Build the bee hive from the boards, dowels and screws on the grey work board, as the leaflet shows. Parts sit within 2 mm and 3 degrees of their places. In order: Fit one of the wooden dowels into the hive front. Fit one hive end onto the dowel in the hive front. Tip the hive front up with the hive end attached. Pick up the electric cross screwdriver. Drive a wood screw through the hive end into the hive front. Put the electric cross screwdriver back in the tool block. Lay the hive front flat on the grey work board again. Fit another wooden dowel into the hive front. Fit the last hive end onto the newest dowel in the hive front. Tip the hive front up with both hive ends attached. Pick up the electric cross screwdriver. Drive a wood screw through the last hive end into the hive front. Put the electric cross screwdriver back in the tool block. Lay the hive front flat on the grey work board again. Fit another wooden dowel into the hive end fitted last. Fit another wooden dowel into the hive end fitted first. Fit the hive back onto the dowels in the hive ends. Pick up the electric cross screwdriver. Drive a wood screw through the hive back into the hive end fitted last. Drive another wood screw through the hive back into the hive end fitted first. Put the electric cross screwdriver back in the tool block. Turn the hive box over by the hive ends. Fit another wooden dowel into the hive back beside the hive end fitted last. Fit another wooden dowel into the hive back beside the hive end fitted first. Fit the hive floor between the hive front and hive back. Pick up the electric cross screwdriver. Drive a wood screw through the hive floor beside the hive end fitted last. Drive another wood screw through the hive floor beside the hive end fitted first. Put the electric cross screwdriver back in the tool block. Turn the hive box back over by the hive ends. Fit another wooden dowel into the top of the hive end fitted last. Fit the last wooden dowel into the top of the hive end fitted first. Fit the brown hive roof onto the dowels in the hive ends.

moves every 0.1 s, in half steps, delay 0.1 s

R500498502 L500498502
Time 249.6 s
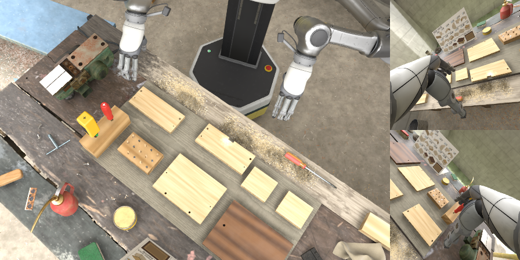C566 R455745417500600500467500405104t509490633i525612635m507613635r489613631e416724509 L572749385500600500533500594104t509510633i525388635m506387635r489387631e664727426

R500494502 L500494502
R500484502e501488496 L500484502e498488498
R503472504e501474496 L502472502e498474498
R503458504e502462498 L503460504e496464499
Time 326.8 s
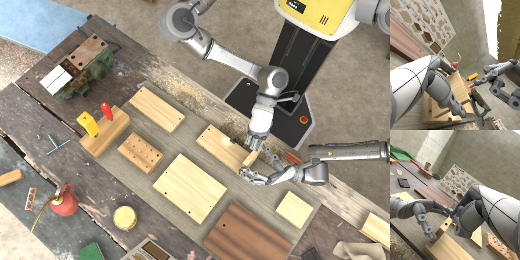C566 R554773353496594466463467413000t523548587i519551634m506548581r489543571e489704425 L553787348423491564564499577104t509510633i525391636m507388635r488388631e677744349

R500540502 L533508475498500498500
R500532502e506520499 L537504471498500498500t500499500
R498524502 L535496471493500491500
R499524504 L526488470482502482500
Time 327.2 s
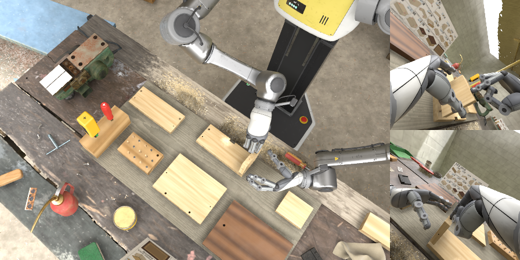C566 R554780353496594465463466413000t523548587i519551634m506548581r489543571e490709425 L562788341423496564564499577104t509509633i525390636m507388635r488388631e681738348

R499532504 L517484474477504477500
R496538503i500501500 L509482477477504475500
R496540503i500501500 L507482479475502475500
R496544503i500503501e508518499 L505482479475504475500
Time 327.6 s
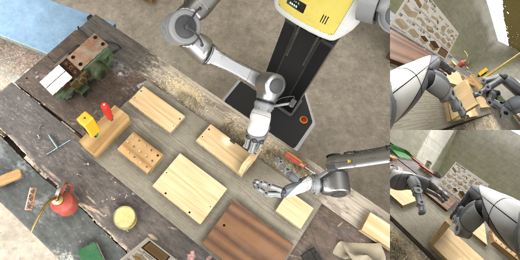C566 R554782353496593464463465414000t522548587i519551634m506548581r489543571e490712426 L565786336426521564565501576104t509509633i525390636m507388635r488388631e686728344

R498544502i500501500e508520499 L506482481475504475500
R496544503e508524501 L505482479475502475500
R496532501i500501501e504516501 L507484477475502475500
R496514501e502498498 L505484477477504475500
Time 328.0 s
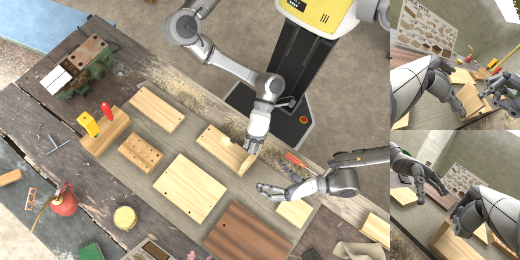C566 R554783353496593464463465414000t522548587i519552634m506548581r489543571e490712426 L567783331434546559567503574104t509509633i525390636m507388635r489388631e689720343

R496488501i499502501e496484499 L504484481476504473500
R494462503e492468499 L504480483474504473500
R480444519i499500500e474456514 L506478487475504475500
R455448544i500499500e452456537 L509478489475504475500
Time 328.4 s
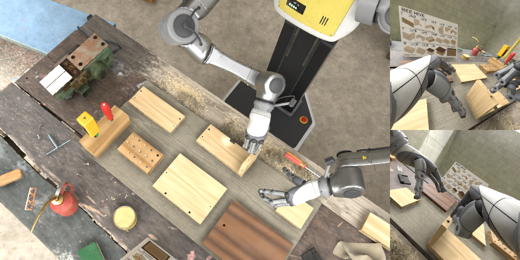C566 R552777354496594466463467413000t523548587i518553635m506548581r489543571e487706427 L568781325447568550570503571104t509509633i525390636m507388635r489388631e691713342

R433464559i500499500e437464559 L507480491475502475500
R422478565e435470571 L504482487475502475500
R418486565e436476581 L504484483475504475500
R416488566e437476591 L504486483475504475500
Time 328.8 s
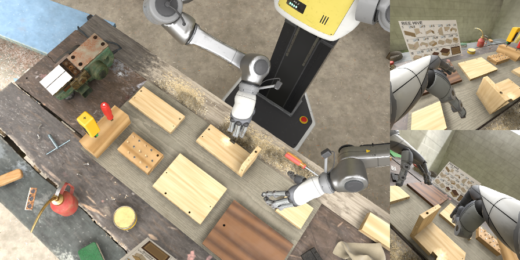C566 R536771367496594466463467413000t523548587i519551634m506548581r489543571e473699442 L570778321462585536572503569104t509509633i525390636m507388635r489388631e690707340

R418488565e444474594 L504486487475504475500
R418486567e449466600 L506484487475504475500
R418488567e455468605 L506486487475502475500
R418486565e460468610 L504486485475502475500
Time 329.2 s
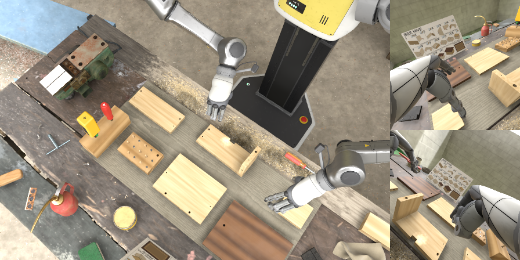C566 R518768381496594466463467413000t523548587i519551634m506548581r489543571e462693464 L573776317479596520574502567104t509509633i525390636m507388635r489388631e686703338

R418486565e469466615 L504486485475504475500
R418488565e477466618 L504488487476504473500
R435488555e488468594 L503488490479502479500
R456492536 L503492494486502486500
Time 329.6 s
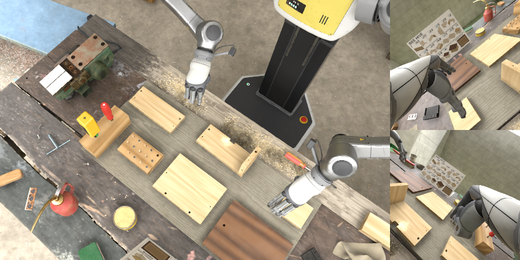C566 R501765394496594466463467413000t523548587i519551634m506548581r489543571e457686488 L574774313497600503576500566104t509509633i525390636m507388635r489388631e681700335

R478496517 L503494496493502493500
hold
R502498502
hold
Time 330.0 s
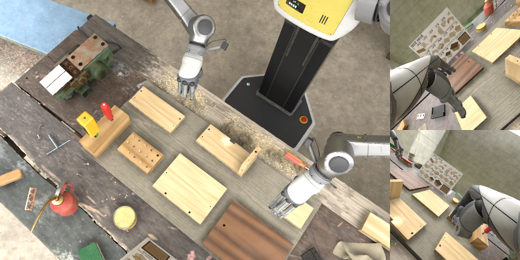C566 R498765396496594466463467413000t523548587i519551634m506548581r489543571e457685492 L575773312501600500576500565104t509509633i525390636m507388635r489388631e680699335

hold
hold
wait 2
L503500504
hold
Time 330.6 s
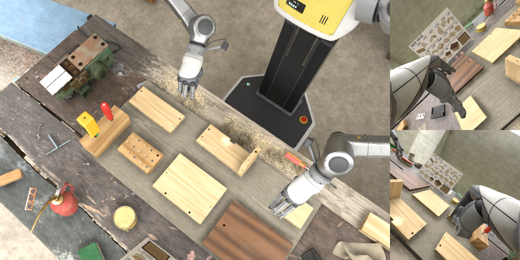C566 R499765397496594466463467413000t523548587i519551634m506548581r489543571e457684492 L575773312501600500576500565104t509509633i525390636m507388635r489388631e680699335

hold
L500498502
R500500502t500500503i499505502m500499501
Rt498498521i498521505m500501514r500499506
Rt493479542i500542504m499514536r499503530
Rt489455543i504545501m499547550r497534555
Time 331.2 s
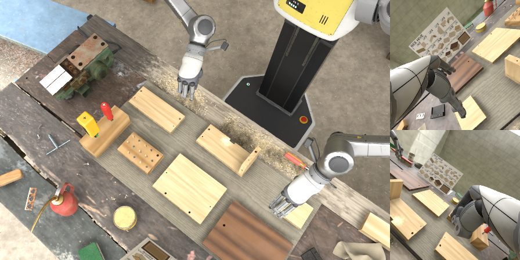C566 R498765396496594466463467413000t521548599i517563638m506547589r490542575e457685492 L575773312501600500576500565104t509509633i525390636m507388635r489388631e680699335

Rt489446525i506540497m499557540r496564551
Rt493463507i505526496m501545518r500559529
Rt497483498i504516496m501524501r502539505
Rt499494499m501512499r503516499
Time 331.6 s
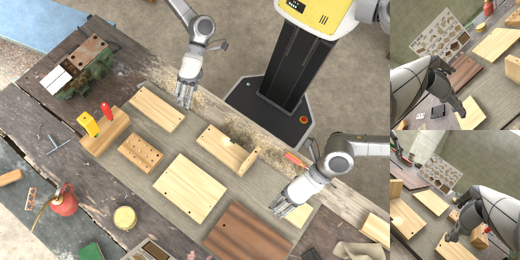C566 R499765396496594466463467413096t509494634i523609636m505604636r487602633e457685492 L575773312501600500576500565104t509509633i525390636m507388635r489388631e680699335

hold
Lt500501500
L483500524500498500500t500499501i500499500
L457504560500494500500t500494502i500502500m500502500
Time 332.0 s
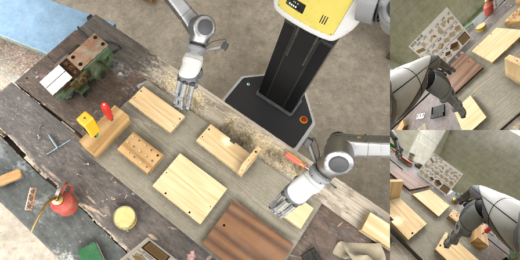C566 R499765397496594466463467413104t509490633i524608636m506613635r489613632e457685492 L575773312501600500576500565104t509509633i525390636m507388635r489388631e680699335

L440508582500492500500t500499500i500499500m500501500
L435510587500490500500t500497501i500501500m500502500
L435510587498492500500t500503499i500498500m499500500
L435508587500492500500
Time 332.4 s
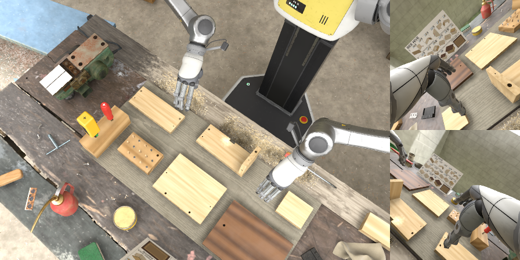C566 R498765397496594466463467413104t509490633i524608636m506613635r489613632e457685492 L561776330500600500572500570100t509506634i525390636m507390635r489388631e665712332

L437508587500492500500i500499500m500499500e405546498
L437508587500492500500e400540503
L437510587500492500500e398542509
L436512583500492500500e397544517
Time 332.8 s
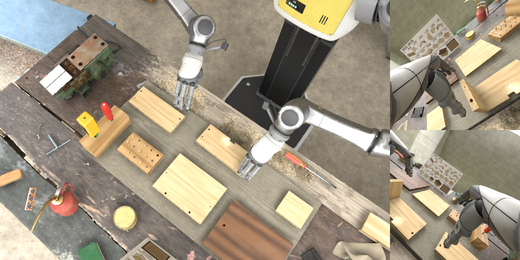C566 R498765397496594466463467413104t509490633i524608636m506613635r489613632e457685492 L547778348500600500567500574103t509508633i525389635m507389635r489388631e644721333

L452534567500494500500e422546522
L475562538
L492580515
L501586504
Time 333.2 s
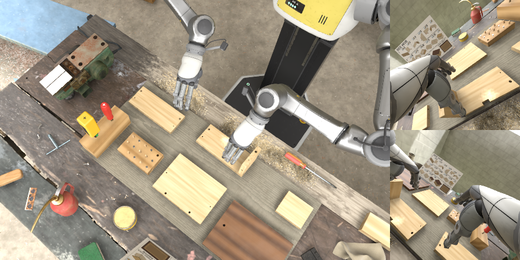C566 R498765397496594466463467413104t509490633i524608636m506613635r489613632e457685492 L538788360501600500564500577103t509508633i525389635m507389635r489388631e633732338

L504572499e504536518
L506548499e503518510
L504522499e503510506
hold
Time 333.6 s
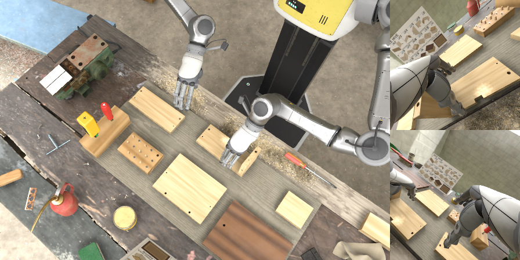C566 R498765397496594466463467413104t509490633i524608636m506613635r489613632e457685492 L538801360500600500564500577103t509508633i525389635m507389635r489388631e634737341

L502500500
hold
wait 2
L504498499
L504498497
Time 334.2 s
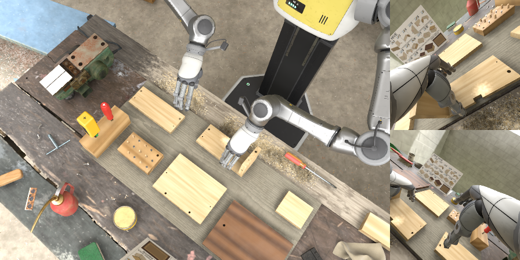C566 R498765397496594466463467413104t509490633i524608636m506613635r489613632e457685492 L538802360500600500564500577103t509508633i525389635m507389635r489388631e634738341

hold
hold
L502502502
L504518501
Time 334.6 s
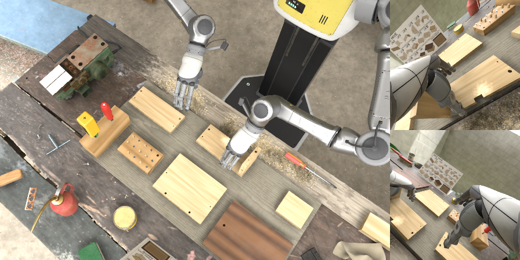C566 R498765397496594466463467413104t509490633i524608636m506613635r489613632e457685492 L538802360500600500564500577103t509508633i525389635m507389635r489388631e634738341

L504534501
L502538502
L502534502
L502524502e497508504
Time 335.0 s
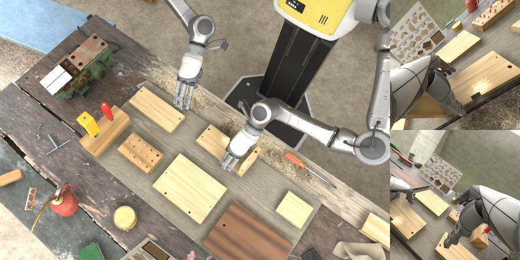C566 R498765397496594466463467413104t509490633i524608636m506613635r489613632e457685492 L538809360500600500564500577103t509508633i525389635m507389635r489388631e635742344

L502512500
L502504500
hold
hold
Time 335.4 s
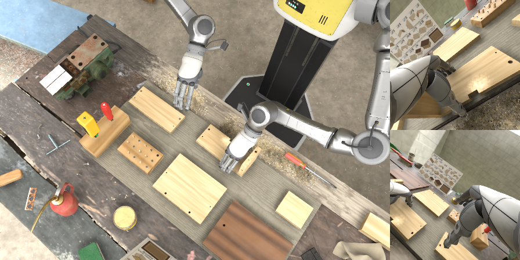C566 R498765397496594466463467413104t509490633i524608636m506613635r489613632e457685492 L538812360500600500564500577103t509508633i525389635m507389635r489388631e635743344

hold
Re498524514
Re496550531
R502498502e501564538 Le500500500
Re503566536
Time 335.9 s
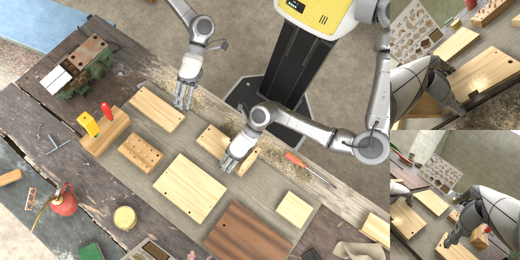C566 R498765397496594466463468413104t509490633i524608636m506613635r489613632e456690496 L538812360500600500564500577103t509508633i525389635m507389635r489388631e635743344

Re506568533
Re508568533
Re510566531
Re514570528
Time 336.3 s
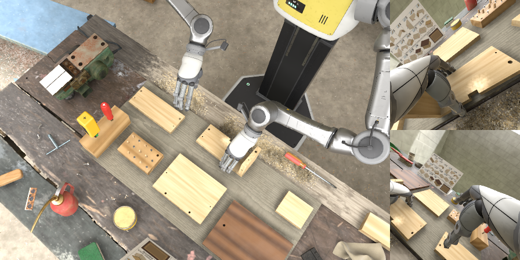C566 R498765397496594467463468413104t509490633i524608636m506613635r489613632e458704504 L538812360500600500564500577103t509508633i525389635m507389635r489388631e635743344

Re518574526
Re521576523
Re527578521
Re526570517
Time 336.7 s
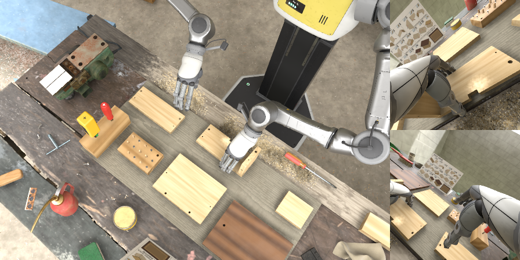C566 R498765397497594467463468413104t509490633i525608636m506613635r489613632e463723511 L538812360500600500564500577103t509508633i525389635m507389635r489388631e635743344

hold
hold
hold
Rt500502501 Li500499500
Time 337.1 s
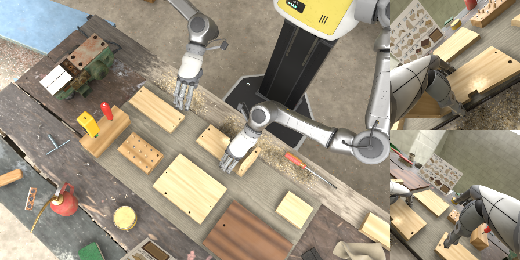C566 R498765397496594466463467413104t509490633i525608636m506613635r489613632e465727512 L538812360500600500564500577103t509508633i525389635m507389635r489388631e635743344

Rt500503501i500503499m500499500r500498500 Lt501495500i500502500m500504500r500504500
Rt500501500i500502499m500498500 Lt501494500i500503500m500505500r500505500
Lm500505500r500505500
Rt500499500 Lt501495500i500496499m500505500r500505500
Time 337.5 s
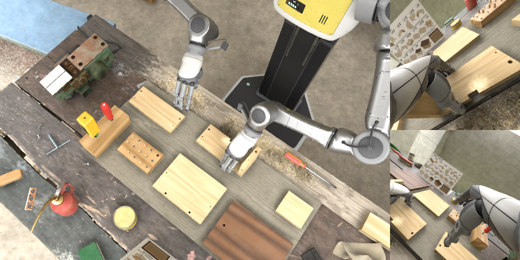C566 R498765397496594466463467413100t509492634i524606637m506611635r489611632e465727512 L538812360500600500564500577093t510503633i525395637m507394635r489393631e635743344

Lt500499500i500493498m500505500r500505500
Lm500505500r500505500
Lm500505500r500505500
Lt501487501i500503501m500503500r500501500
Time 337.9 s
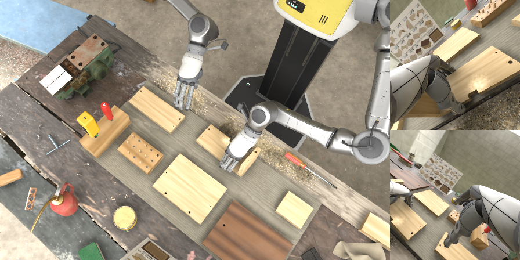C566 R498765397496594466463467413101t509491633i524606637m506611635r489611632e465727512 L538812360500600500564500577093t510503633i525390636m507398635r489398631e635743344

L502498502t502467500i499514503m500507500
Lt504450494i499525504m500512499
R502496500497500490500 L502480500t503451493i499524503m500517499r500509501
R500492498493500477500 L500452500t503452491i499523502m500519498r500511501
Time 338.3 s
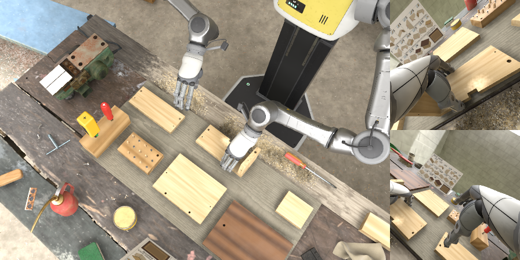C566 R499765396499594465462467413101t509491633i524606637m506611635r489611632e465727513 L538811360500600500564500577085t511497634i525395637m507396635r489396631e635742343

R498492498490500469500 L500436502497506508500t503452491i499524502
R498490498487500465500 L500434502494514517500t503452491i499523502e526472480
R502490498487500463500 L498442500493520523500t503451492i499521502e536476483
R502492498487500465500 L496452501493522527500t503451492e545486490
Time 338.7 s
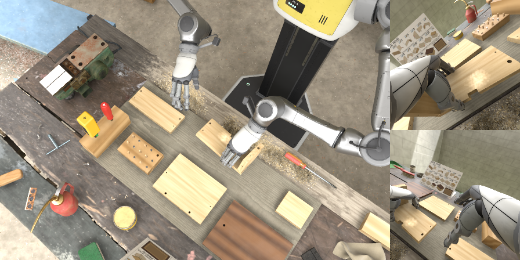C566 R499763395519589459455471416101t509491633i524606637m506611635r489611632e465726518 L537799360491600497569508572084t511497634i525397637m507397635r489397631e638738341

R499492496487502465500 L498460502494522529500t503451492e550494495
R499492496487502465500 L498464502494522529500t503451492
R500494498489500465500 L498464500494522529500t503451492
R500494498489500465500 L498462500494524529500t502451492m499518499
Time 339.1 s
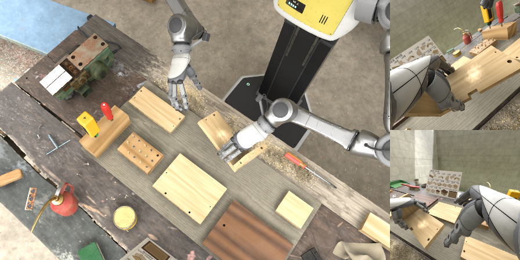C566 R499761394544575451447478418101t509491633i524606637m506611635r489611632e468729525 L535789360468595495577529557084t511497634i525397637m507397635r489397631e651736339

R502494498487500465500 L498462500494524529500t502451492
R501494496487502465500 L496464501494522529500t502451492
R501494496487502465500 L496464501493522527500t502451492
R502496498489500463500 L498464500494524529500t502451492
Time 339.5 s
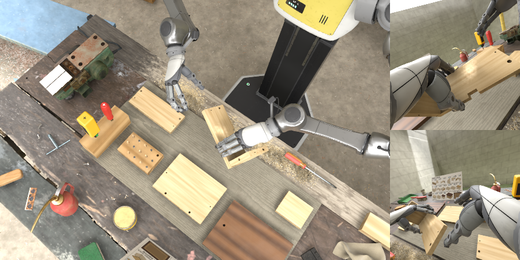C566 R500759393562556445442485420101t509491633i524606637m506611635r489611632e472734528 L533781360449586498578548541084t511497634i524397637m506398635r488397631e660738341

R502496498489500465500 L498464498494524529500t502451492e540530525
R503494496487502465500 L496464501496522529500t502451492e533544534
R503494496487502465500 L494464501494522529500t502451492e529566551
R504496497489500465500 L494466501494524529500t502451492
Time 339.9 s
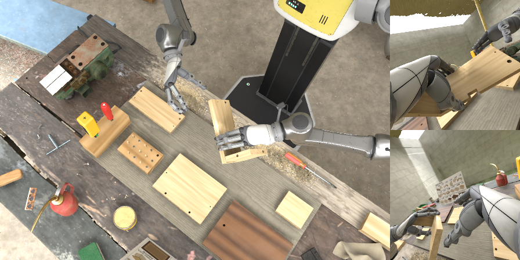C566 R500758392572536441439494421101t509491633i524606637m506611635r489611632e474738529 L531773360434575503573563527084t511497634i524397637m506398635r488398631e667743346

R501496496489500465500 L496466499494524529500t501451492i499520502
R503496496487502465500 L497466496493522527500t501451492m500518499
R503496496487502465500 L497468494493520527500t501451492r501509500
R506496497489500463500 L494466497496522529500t501451492
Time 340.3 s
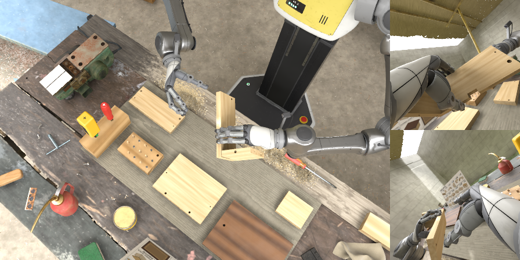C566 R501756390579507439438504421101t509491633i524606637m506611635r489611632e478746529 L529765360420559513560580509084t511497634i524397637m507398635r489398631e667768368

R505498495489500465500 L494466499496522529500t501451492
R505496495489502465500 L492464499494522529500t501451492r500510501e441536544
R505496495489502465500 L492464499494522529500t501451492
R507496495487500465500 L492462499494522529500t501451491
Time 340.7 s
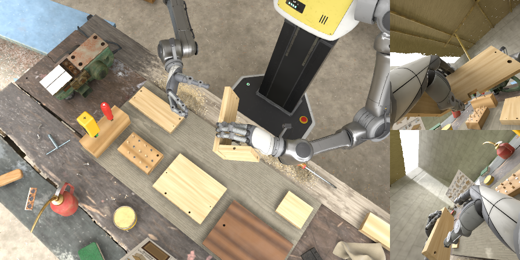C566 R501754389577481439441515421101t509491633i524606637m506611635r489611632e482752527 L527757360413541526542591496084t511497634i524397637m507398635r489398631e656777379

R507496495487500465500 L492462499493522527500t501451491
R507494493489500465500 L490464499493524527500t501451492
R509490493498500466500 L490462499493524527500t501451492
R509488493508498467500 L490462499493522527500t500451491
